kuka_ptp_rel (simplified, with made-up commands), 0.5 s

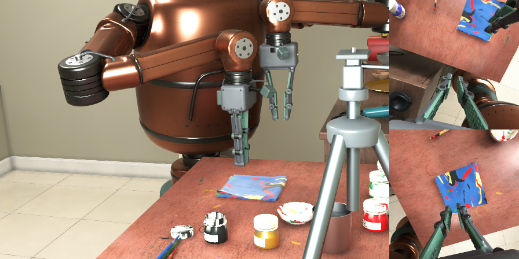R joints 68 52 -58 129 80 -99 45, 501 -125 67, 0 -1 -100, 67 -75 0, 18. L joints 83 47 -61 141 92 -97 69, 407 52 132, 1 0 -100, -65 -76 -1, 18. Torso joints 288. Camera 1716 -796 511, -88 40 -26, 43 90 -7

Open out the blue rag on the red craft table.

R: PTP_REL {A1 0.72, A2 -0.43, A3 -1.23, A4 -0.17, A5 -0.25, A6 0.73, A7 -0.37}
L: PTP_REL {A1 -0.06, A2 0.04, A3 0.00, A4 0.44, A5 -0.05, A6 0.03, A7 -0.65}
